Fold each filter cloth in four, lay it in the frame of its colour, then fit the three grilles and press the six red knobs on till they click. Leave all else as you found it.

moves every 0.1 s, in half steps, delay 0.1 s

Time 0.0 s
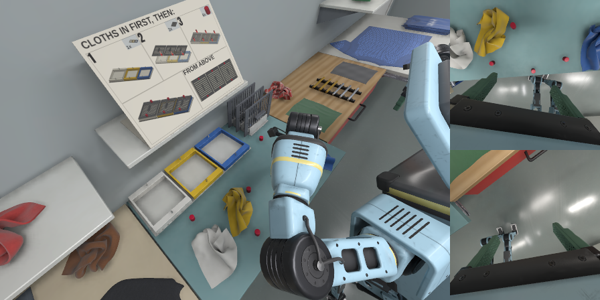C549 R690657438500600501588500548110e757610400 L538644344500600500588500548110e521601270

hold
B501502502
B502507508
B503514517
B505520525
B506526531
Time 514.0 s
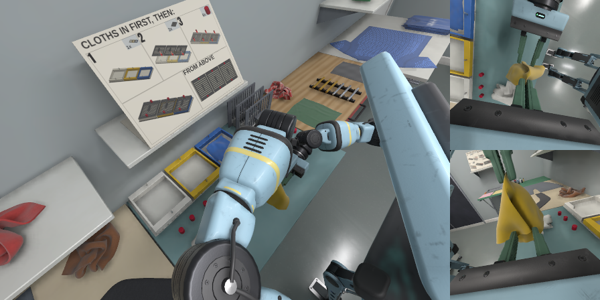C549 R526652338433528431428500569031e637650391 L523630334506600507574500433004e488575260

R521496522 L497494499499490498500
R519500519 L497494499498486501500
R517506515 L499494498498482501500
R514508510 L499494498498478501500
R511512510 L498492497500476500500
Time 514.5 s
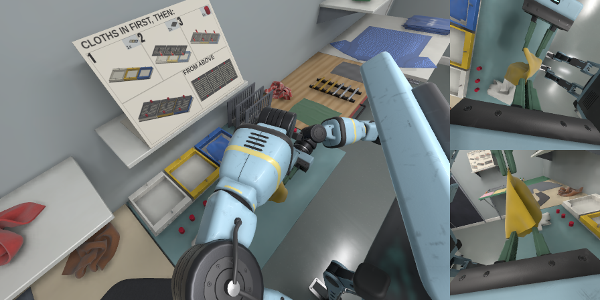C549 R532653344434528431428500569031e644650391 L522629334505600506584499445004e489573259

R510514508 L498492497500474500500
R510516508 L499492498498474501500e511482495
R510514508 L499494498498474501500
R511514507 L497492499498474501500
R510514505 L498492497498474501500
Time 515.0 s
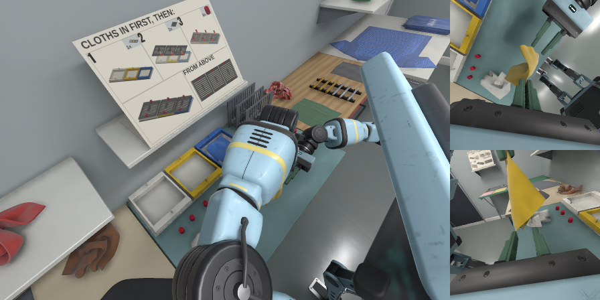C549 R535657346434528431428500569031e648651390 L521626333503600506595499467004e491569258

R509516506 L498492497498474501500
R510516508e512496500 L499494498498472501500
R510514508 L497494499498474501500
R509512506 L499494498500476500500
R508514505 L499494498500478500500
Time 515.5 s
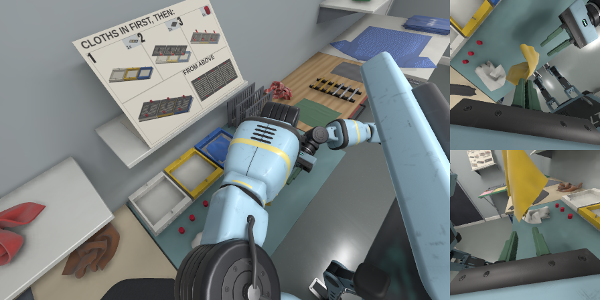C549 R537660348434528431428500569031e650651390 L521625333501600505599499489004e492567258

R508510505 L499494498498482501500e498502501
R505508504 L499496498498488501500
R502504503 L498498501500492500500e496506500
Le496506500
R500500500 L499500498
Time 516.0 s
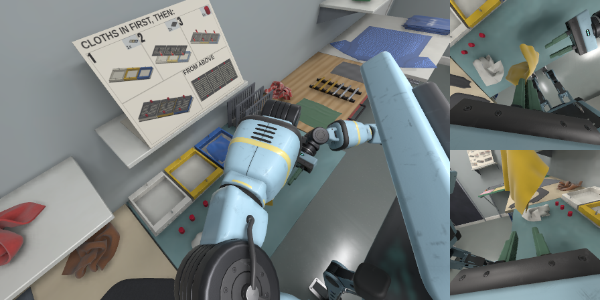C549 R538662349434528431428500569031e652652389 L521624333500600505600499502004e492567258

hold
hold
hold
hold
hold
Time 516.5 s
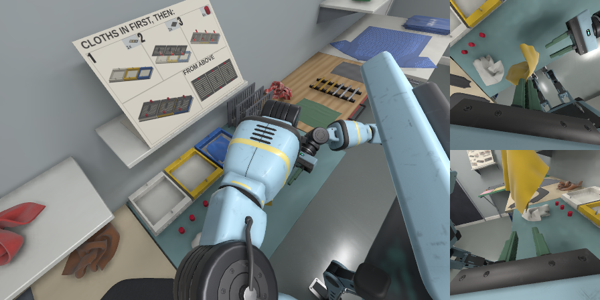C549 R538662349434528431428500569031e652652389 L521624332500600505600499502004e492568258

hold
hold
hold
hold
hold
hold
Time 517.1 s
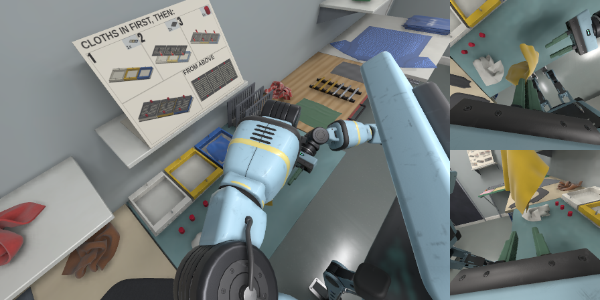C549 R538662349434528431428500569031e652652389 L521624332500600505600499502004e492568258

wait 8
R500498500
R499496498
R498492497500500500497
R496488493498500501500
R495484492497500502500
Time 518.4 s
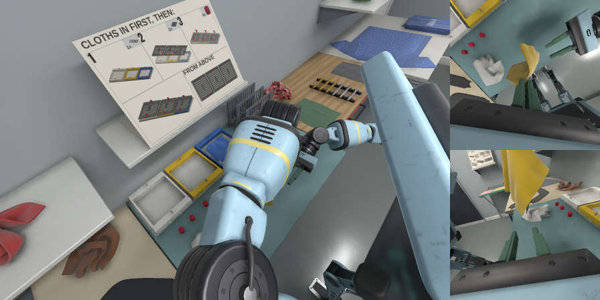C549 R538661348434528431428500569028e652651389 L521624332500600505600499502004e492568258

R495482492
R496482493498500501500
R497486495497500502500
R498490497
R498494497
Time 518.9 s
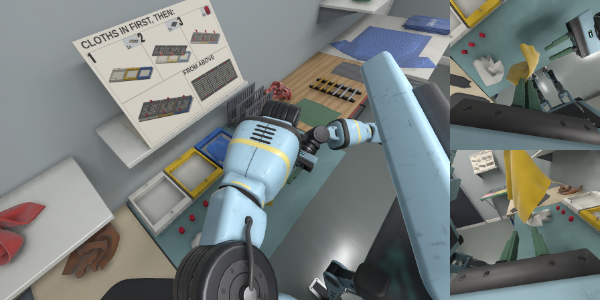C549 R537657346433525430428501569028e650651389 L521624332500600505600499502004e492568258

hold
hold
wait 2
L500500500500502500500
L500500500500506500500
R501500497501500502497 L500500500500510500500
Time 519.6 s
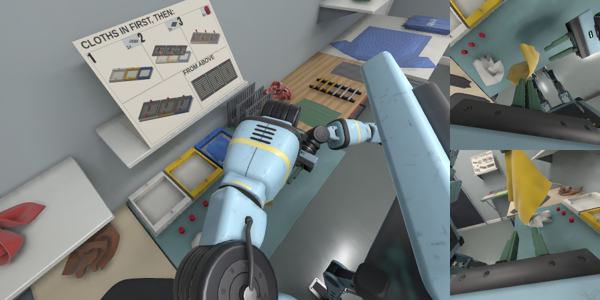C549 R537656346433525430428501569028e650651389 L521624332500600505600500501004e492568258

R500500496 L500500500500516500500
R500500496498502501500 L500500500500524500500
R500502493 L500500500500528500500
R500502493499500503500 L500500500500528500500
R500502493 L500500500500530500500
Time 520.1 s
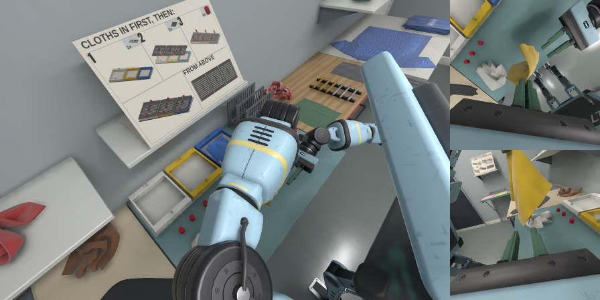C549 R537656345432524430428500570025e650652389 L521624332501600505598500480004e490571258

R500500493498500501500 L500500500500530500500e498504501
R497500492498500501500 L500500500500530500500
R497500492499500503497 L500498500500530500500
R500500493499500503500 L500498500500530500500
R500502493 L500500500500530500500
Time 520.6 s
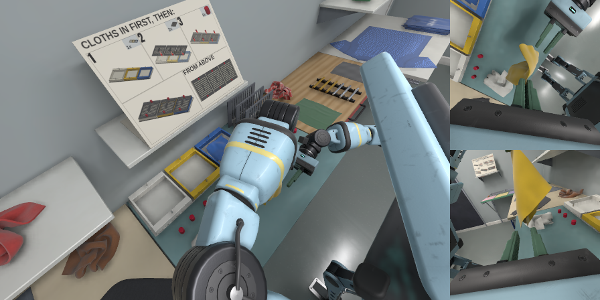C549 R536657343432522430428499570022e650653388 L521623333502600505589500454004e489573259

R497502492 L500500500500530500500
R496502490 L500500500500530500500e497506502
R496502490 L500502500500530500500
R497502492 L500500500500530500500
R497502492 L500500500499530498500
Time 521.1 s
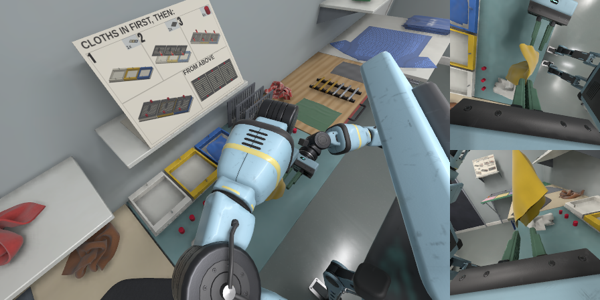C549 R536657341432521430428499570022e649654388 L521624332503600504574501432004e488575259

R496500490 L500500500499530498500
R496500490 L500500500500530500500e499504503
R496500490 L501500502500530500500
R496502490 L501500502500528500500
R497502492 L500500500500526500500
